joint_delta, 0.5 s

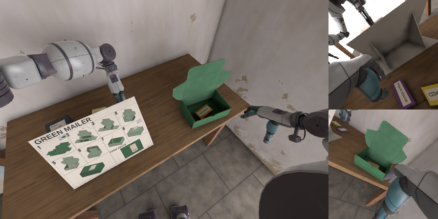R joints -32 44 37 131 60 -63 -8, 361 -484 156, 0 0 -100, 97 25 0, 119, tips 21 -14 152, 30 130 153, 6 130 154. L joints 89 31 -102 69 119 -90 -125, 657 172 118, -1 0 -100, 93 37 -1, 34, tips 21 -31 154, 30 -85 154, 6 -86 154. Torso joints 555. Base. Camera 118 -10 744, 57 -8 -82, -14 -99 0

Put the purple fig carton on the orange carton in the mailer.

Rt500500500i500499501m500501500 L483500498475490503474541t500523500i500478500m500479500 B500500500
